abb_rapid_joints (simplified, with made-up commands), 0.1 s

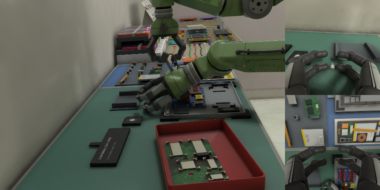R joints -7 -15 63 64 121 147 -52, 481 -153 75, 0 0 -100, -100 1 0, 28, tips 19 -22 131, 18 22 131, -18 22 131, -18 -22 130. L joints -21 -30 32 86 130 37 -53, 549 111 20, 90 2 -44, 3 -100 0, 21, tips 18 19 130, 18 -18 131, -18 -18 130, -18 17 131. Torso joints 706. Base. Camera 419 1044 324, 12 -95 -29, -99 -10 -8
T_ROB_R: MoveAbsJ [-6.5,-15.1,63.4,63.9,120.7,146.7,-51.9], v10, fine, tool0;
T_ROB_R: g_MoveTo 27.7;
T_ROB_R: Set_thumb [18.6,-22.2,130.7];
T_ROB_R: Set_index [18.4,21.6,130.5];
T_ROB_R: Set_middle [-18.4,22.4,130.6];
T_ROB_R: Set_ring [-18.4,-22.4,130.5];
T_ROB_L: MoveAbsJ [-20.9,-30.5,32.3,85.5,129.7,36.6,-52.8], v10, fine, tool0;
T_ROB_L: g_MoveTo 20.9;
T_ROB_L: Set_thumb [18.4,18.5,130.5];
T_ROB_L: Set_index [18.4,-18.4,130.8];
T_ROB_L: Set_middle [-18.4,-17.7,130.4];
T_ROB_L: Set_ring [-18.4,17.5,130.6];
Set_torso [705.7];
Set_base [0.0,0.0,0.0];

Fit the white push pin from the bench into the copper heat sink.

T_ROB_R: g_MoveTo 27.4;
T_ROB_R: Set_thumb [18.5,-22.1,130.7];
T_ROB_R: Set_index [18.4,21.9,130.1];
T_ROB_R: Set_middle [-18.4,22.2,130.5];
T_ROB_R: Set_ring [-18.4,-22.2,130.4];
T_ROB_L: MoveAbsJ [-20.9,-30.5,32.3,85.5,129.8,36.5,-52.7], v10, fine, tool0;
T_ROB_L: g_MoveTo 21.2;
T_ROB_L: Set_index [18.4,-18.5,130.7];
T_ROB_L: Set_middle [-18.4,-18.0,130.6];
T_ROB_L: Set_ring [-18.4,18.4,130.6];
Set_base [0.1,-0.1,0.0];
